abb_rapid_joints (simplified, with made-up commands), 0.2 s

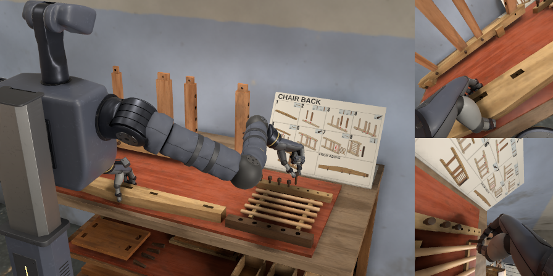R joints 34 55 -36 86 14 -83 39, 551 -543 116, -23 -45 -87, 87 -50 3, 3, tips 15 34 124, 16 59 125, 6 45 63, -10 43 56, -22 42 51. L joints 51 21 -105 126 7 -98 108, 319 -2 36, 0 -9 -100, -100 1 0, 67, tips 15 -6 125, 21 -87 125, 4 -88 125, -13 -88 122, -28 -87 109. Torso joints 686. Base. Camera -985 -917 1000, 82 38 -43, 41 -91 -1
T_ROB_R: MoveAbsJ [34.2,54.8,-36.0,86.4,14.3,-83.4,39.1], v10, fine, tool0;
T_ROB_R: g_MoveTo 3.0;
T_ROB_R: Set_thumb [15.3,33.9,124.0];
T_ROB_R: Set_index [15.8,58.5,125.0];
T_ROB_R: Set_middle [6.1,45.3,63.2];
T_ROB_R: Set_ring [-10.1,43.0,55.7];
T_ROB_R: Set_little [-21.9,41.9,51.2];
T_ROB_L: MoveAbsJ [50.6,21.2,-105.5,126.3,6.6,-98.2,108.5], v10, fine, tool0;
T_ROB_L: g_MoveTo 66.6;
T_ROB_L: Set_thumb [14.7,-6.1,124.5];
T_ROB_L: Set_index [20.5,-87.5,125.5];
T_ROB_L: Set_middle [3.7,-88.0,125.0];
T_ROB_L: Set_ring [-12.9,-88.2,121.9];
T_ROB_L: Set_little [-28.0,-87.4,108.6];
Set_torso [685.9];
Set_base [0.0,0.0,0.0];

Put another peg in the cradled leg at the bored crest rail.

T_ROB_R: MoveAbsJ [27.3,59.3,-32.1,96.7,15.2,-84.9,47.9], v300, fine, tool0;
T_ROB_R: g_MoveTo 0.0;
T_ROB_R: Set_thumb [16.1,44.0,120.8];
T_ROB_R: Set_index [17.0,48.5,121.5];
T_ROB_R: Set_middle [6.0,44.8,63.3];
T_ROB_R: Set_ring [-10.4,42.4,55.8];
T_ROB_R: Set_little [-21.4,41.9,51.3];
T_ROB_L: MoveAbsJ [50.4,21.2,-105.3,126.1,6.7,-98.3,108.7], v10, fine, tool0;
T_ROB_L: g_MoveTo 51.8;
T_ROB_L: Set_thumb [18.0,-51.8,113.5];
T_ROB_L: Set_index [20.0,-63.1,122.6];
T_ROB_L: Set_middle [4.0,-74.8,123.0];
T_ROB_L: Set_ring [-12.6,-83.4,121.8];
T_ROB_L: Set_little [-27.8,-82.6,109.5];
Set_base [0.2,0.0,0.0];
